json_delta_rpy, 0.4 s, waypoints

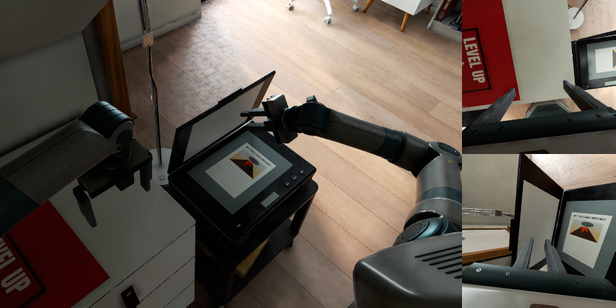R 655 -456 800, 79 -1 -62, -62 0 -79, 30. L 610 19 882, 11 0 -99, 0 -100 0, 128. Camera 151 206 1606, 42 -50 -76, -70 -71 8

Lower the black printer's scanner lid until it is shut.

{"right": {"position": {"x": 70.4, "y": 0.6, "z": 83.3}, "rotation": {"roll": 0.3, "pitch": 6.9, "yaw": 0.5}}, "left": {"rotation": {"roll": -0.1, "pitch": 0.0, "yaw": 0.0}}}
